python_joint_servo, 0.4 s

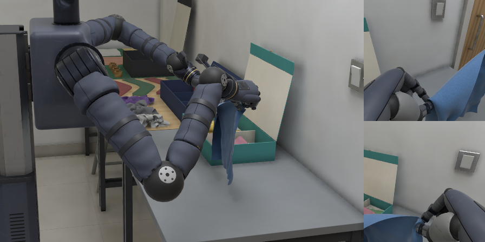R joints 33 37 -23 125 46 -67 49, 535 -104 1101, 21 57 -79, 94 9 32, 0, tips 15 39 125, 17 52 126, 6 45 63, -10 43 56, -22 42 51. L joints 93 60 -110 116 57 -15 76, 526 105 1031, -1 -65 -76, -96 21 -17, 0, tips 16 -41 123, 17 -56 124, 6 -45 63, -10 -43 56, -22 -42 51. Torso joints 741. Base. Camera -38 -1567 1556, 25 92 -31, 97 -25 2
right.servo_j([0.574, 0.653, -0.407, 2.183, 0.795, -1.164, 0.858])
right.gripper.move(0.000)
right.move_thumb(0.015, 0.039, 0.125)
right.move_index(0.017, 0.052, 0.126)
right.move_middle(0.006, 0.045, 0.063)
right.move_ring(-0.010, 0.043, 0.056)
right.move_little(-0.022, 0.042, 0.051)
left.servo_j([1.618, 1.046, -1.925, 2.019, 0.995, -0.264, 1.329])
left.gripper.move(0.000)
left.move_thumb(0.016, -0.041, 0.123)
left.move_index(0.017, -0.056, 0.124)
left.move_middle(0.006, -0.045, 0.063)
left.move_ring(-0.010, -0.043, 0.056)
left.move_little(-0.022, -0.042, 0.051)
torso.move(0.741)
base.move(0.000, 0.000, 0.000)

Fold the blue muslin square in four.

right.servo_j([0.757, 0.595, -0.509, 2.221, 0.658, -1.360, 0.897])
right.move_thumb(0.017, 0.057, 0.119)
right.move_index(0.019, 0.036, 0.120)
left.servo_j([1.161, 1.028, -1.535, 2.039, 0.553, -0.359, 1.747])
left.move_thumb(0.016, -0.050, 0.119)
left.move_index(0.018, -0.046, 0.121)
left.move_ring(-0.010, -0.044, 0.055)
left.move_little(-0.022, -0.042, 0.052)
